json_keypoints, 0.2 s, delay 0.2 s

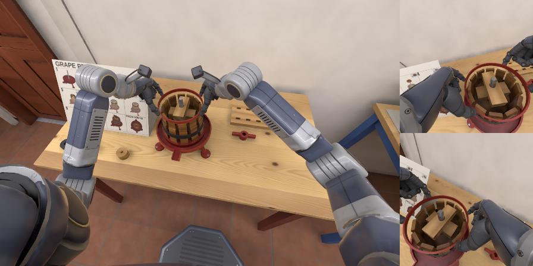R 545 87 242, -7 39 -92, 98 18 0, 53, tips 12 0 124, 14 92 125, 6 44 73, -10 41 64, -21 39 58. L 520 233 243, 7 -40 -92, -98 -18 0, 52, tips 10 -1 124, 14 -93 125, 6 -44 72, -9 -41 64, -21 -39 58. Base. Head 10 55. Camera 105 14 692, 56 10 -82, 17 -98 0
{"right": {"points": [553.4, 39.7, 352.5, 509.5, 80.6, 242.4, 581.0, 93.3, 242.6], "thumb": [11.7, 0.2, 123.9], "index": [13.8, 92.2, 125.1], "middle": [6.1, 43.5, 73.1], "ring": [-9.8, 40.8, 64.3], "little": [-21.3, 39.1, 58.3]}, "left": {"points": [511.7, 280.2, 352.9, 484.8, 226.0, 243.3, 555.4, 239.1, 243.0], "thumb": [10.1, -1.2, 124.2], "index": [14.1, -92.5, 125.5], "middle": [6.3, -43.7, 72.3], "ring": [-9.5, -40.6, 63.9], "little": [-21.2, -39.4, 58.0]}, "base": [0.0, 0.0, 0.000], "head": [0.175, 0.960]}

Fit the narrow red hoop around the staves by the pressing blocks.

{"right": {"points": [556.8, 40.8, 331.0, 512.9, 82.3, 221.7, 580.7, 94.3, 220.7], "thumb": [15.1, 2.9, 124.5], "index": [15.0, 89.3, 125.7], "middle": [6.1, 43.5, 72.8], "little": [-20.6, 39.2, 57.6]}, "left": {"points": [514.8, 277.4, 331.3, 488.0, 222.2, 222.4, 556.7, 234.9, 221.5], "thumb": [14.6, -2.7, 124.2], "index": [14.8, -92.3, 125.6], "middle": [6.3, -43.7, 71.8], "ring": [-9.5, -40.5, 63.5], "little": [-21.0, -39.5, 58.1]}}
